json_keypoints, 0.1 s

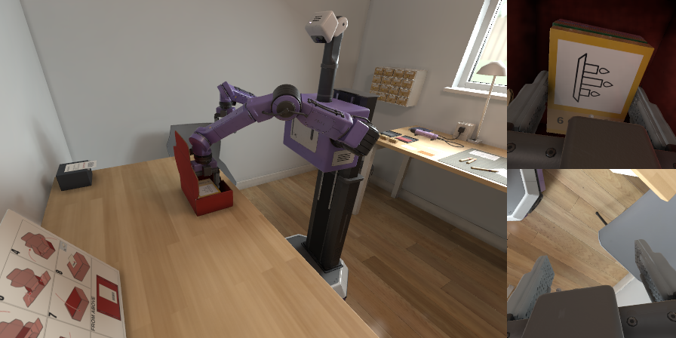R 339 -431 147, 0 0 -100, 81 -59 0, 94. L 557 -26 47, 0 0 -100, 99 12 0, 89. Base. Camera 730 839 579, -36 -81 -45, -92 39 3
{"right": {"points": [338.6, -431.1, 266.7, 292.9, -397.4, 146.6, 384.6, -464.5, 146.7]}, "left": {"points": [556.8, -25.5, 166.6, 610.6, -19.4, 46.5, 502.7, -31.9, 46.7]}, "base": [0.0, 0.0, 0.000]}

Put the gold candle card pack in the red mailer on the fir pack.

{"right": {"points": [356.3, -420.1, 269.4, 311.6, -385.7, 149.9, 403.6, -447.0, 149.0]}, "left": {"points": [556.9, -25.7, 166.4, 613.1, -19.3, 46.3, 500.3, -32.4, 46.5]}, "base": [-0.1, 0.0, 0.000]}
